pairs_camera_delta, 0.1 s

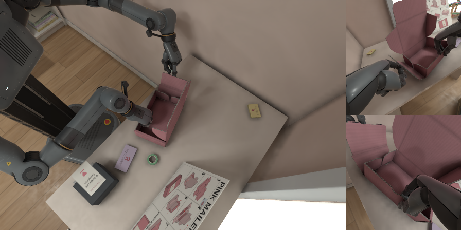R -133 14 895, -16 26 95, 95 30 7, 0, tips 16 37 123, 24 52 125, 6 51 125, -13 48 120. L -33 -216 935, -35 51 79, -70 -70 14, 0, tips 35 -77 94, 29 -110 121, 6 -41 64, -13 -37 60. Base. Camera 878, 1 -38 -92

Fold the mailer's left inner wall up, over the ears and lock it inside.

R: position x=+0 y=+1 z=+4 rotation rx=+0.2 ry=-0.4 rz=+0.0 thumb thumb_x=+4 thumb_y=+29 thumb_z=-13 index index_x=-2 index_y=-20 index_z=-10 middle middle_x=+0 middle_y=-2 middle_z=-1 ring ring_x=+0 ring_y=-2 ring_z=-1 | L: position x=+0 y=+3 z=-6 rotation rx=+0.6 ry=+1.7 rz=+3.2 grip=+1 thumb thumb_x=+0 thumb_y=-1 thumb_z=+1 index index_x=+0 index_y=-1 index_z=+0 middle middle_x=+0 middle_y=+0 middle_z=+0 ring ring_x=+0 ring_y=+0 ring_z=+0 | base forward=+0 left=+0 turn_left=+0.0
